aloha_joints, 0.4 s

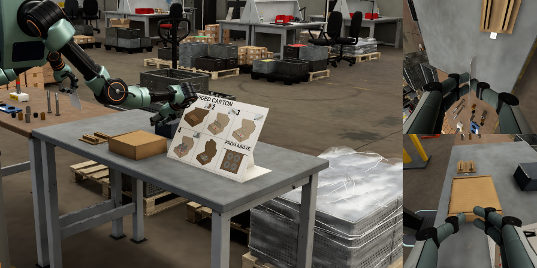R joints 32 12 55 59 -97 -8, 564 -163 983, -5 77 -64, 100 7 0, 12, tips 0 -15 146, 12 14 146, -12 14 146. L joints -9 26 127 5 -88 20, 466 369 1048, 51 27 -82, -84 -5 -54, 0, tips 0 7 144, 12 -7 146, -12 -6 146. Torso joints 875. Base. Camera -711 -1873 1548, 64 72 -28, 75 -66 1
[-0.157, 0.461, 2.218, 0.086, -1.530, 0.346, 0.00, 0.000, 0.007, 0.144, 0.012, -0.007, 0.146, -0.012, -0.006, 0.146, 0.560, 0.202, 0.969, 1.033, -1.690, -0.142, 0.10, 0.000, -0.015, 0.146, 0.012, 0.014, 0.146, -0.012, 0.014, 0.146, 0.875, 0.000, 0.000, 0.000]

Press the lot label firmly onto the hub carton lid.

[0.060, 0.200, 2.098, 0.230, -1.749, -0.159, 0.00, 0.000, 0.004, 0.143, 0.012, -0.003, 0.144, -0.012, -0.002, 0.144, 0.558, 0.202, 0.970, 1.034, -1.690, -0.142, 0.09, 0.000, -0.015, 0.146, 0.012, 0.014, 0.146, -0.012, 0.014, 0.146, 0.875, 0.000, 0.000, 0.000]
